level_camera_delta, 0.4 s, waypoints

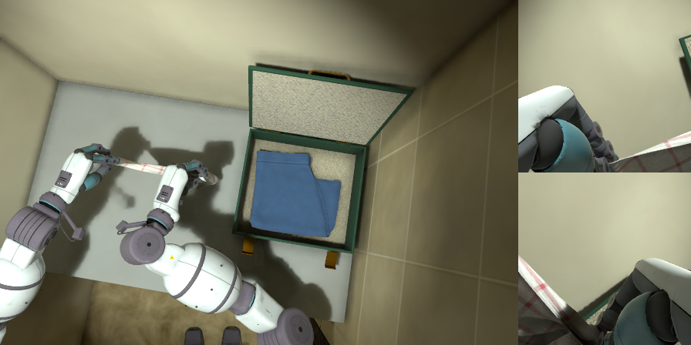R -170 981 146, 43 84 33, 15 -42 89, 0, tips 20 48 154, 30 65 155, 5 61 155. L -405 984 184, 37 84 39, -14 47 -87, 0, tips 18 -54 153, 31 -61 154, 5 -62 154. Base. Camera 1330, 0 99 15, 100 0 0

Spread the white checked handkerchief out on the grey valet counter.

R500508500496509479501t506537483i499476489m501488494 L497511500502501497500t507470487i497521490m502509496 B500500500
